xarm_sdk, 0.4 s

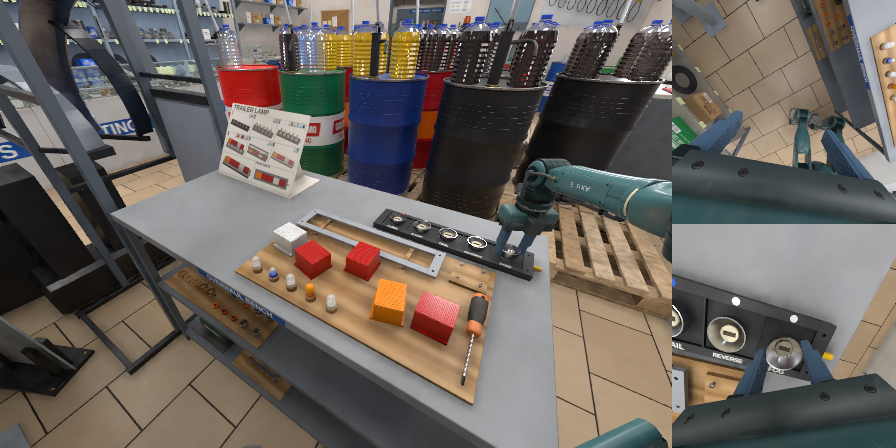R 488 -599 43, 0 0 -100, -32 -95 0, 46. L 401 361 356, 0 -1 -100, 0 -100 1, 110. Base. Head -16 35. Camera 114 -24 484, 79 -23 -57, -28 -96 0
right.set_servo_cartesian([488.4, -598.6, 42.7, 179.9, -0.3, -18.7])
right.set_gripper_position(358)
left.set_servo_cartesian([400.6, 360.6, 356.3, 179.2, 0.0, -0.2])
left.set_gripper_position(850)
base.move(0.0, 0.0, 0.0)
head.move(-16.0, 35.0)

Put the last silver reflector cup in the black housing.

right.set_servo_cartesian([488.2, -598.6, 32.3, 179.9, -0.2, -18.7])
right.set_gripper_position(281)
left.set_servo_cartesian([400.4, 360.5, 356.5, 179.2, 0.0, -0.2])
base.move(0.1, 0.0, 0.0)
